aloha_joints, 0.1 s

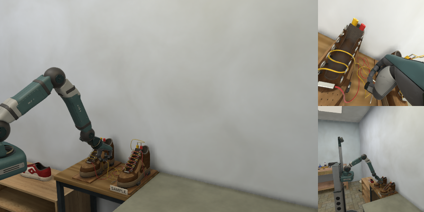R joints 4 51 108 -18 8, 632 -20 98, 5 8 -100, 98 -18 3, 0, tips 19 38 106, 19 52 108, 7 45 65. Torso joints 750. Camera -510 -1370 876, 74 62 -25, 64 -77 0
[0.070, 0.889, 1.887, -0.316, 0.135, 0.00, 0.019, 0.038, 0.106, 0.019, 0.052, 0.108, 0.007, 0.045, 0.065, 0.750]

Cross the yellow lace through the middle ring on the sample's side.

[0.089, 0.951, 1.950, -0.419, 0.065, 0.00, 0.019, 0.040, 0.105, 0.019, 0.050, 0.106, 0.007, 0.044, 0.067, 0.750]
